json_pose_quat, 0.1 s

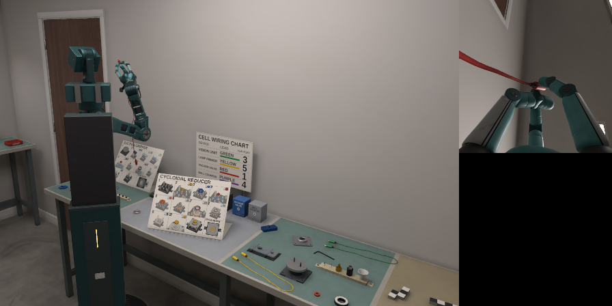R 438 -154 1689, 63 34 70, -77 41 49, 17, tips 0 22 125, 13 8 156, -11 6 153. Base. Camera -1901 -168 1805, 92 -27 -28, -27 -96 3
{"arm": {"position": [0.438, -0.154, 1.689], "rotation": [0.747, 0.050, 0.385, 0.540], "gripper": 0.017, "thumb": [0.000, 0.022, 0.125], "index": [0.013, 0.008, 0.156], "middle": [-0.011, 0.006, 0.153]}, "base": [0.000, 0.000, 0.000]}

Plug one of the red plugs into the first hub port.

{"arm": {"position": [0.433, -0.153, 1.691], "rotation": [0.747, 0.050, 0.384, 0.540], "gripper": 0.002, "thumb": [0.000, 0.022, 0.124], "index": [0.001, 0.001, 0.150], "middle": [0.003, -0.001, 0.145]}, "base": [0.000, 0.000, 0.001]}
